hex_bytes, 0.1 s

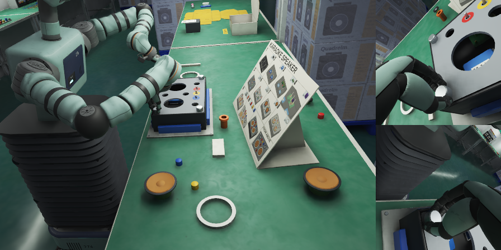R -168 514 917, 0 100 -1, -63 1 78, 17, tips 13 23 104, 18 52 105, 3 53 105. L -147 514 1195, -1 100 0, -98 -1 -22, 17, tips 13 -24 104, 18 -53 106, 3 -54 105. Base. Camera 612, -5 54 84, 100 9 0

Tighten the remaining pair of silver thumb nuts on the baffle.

7F68048047FB7EDA9CF788007E08097FD80780D8008008007F68007F881C7FCA8EF8D800800800800800800800800800800800800
